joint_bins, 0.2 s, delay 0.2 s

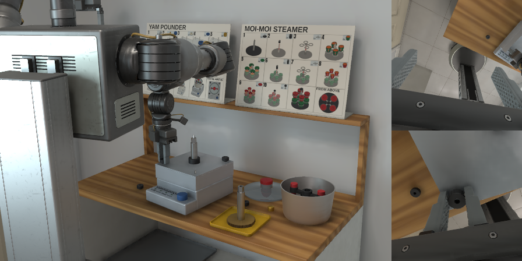R joints 85 5 -109 94 -71 -6 26, 472 -50 143, 0 0 -100, -46 -89 0, 23. L joints 143 17 -139 72 -84 55 125, 561 296 589, 0 0 -100, 0 -100 0, 110. Torso joints 927. Camera -965 -808 703, 88 39 -27, 39 -92 -3

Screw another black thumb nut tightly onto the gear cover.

128 126 127 127 127 128 213 1 128 128 128 127 128 128 128 255 128
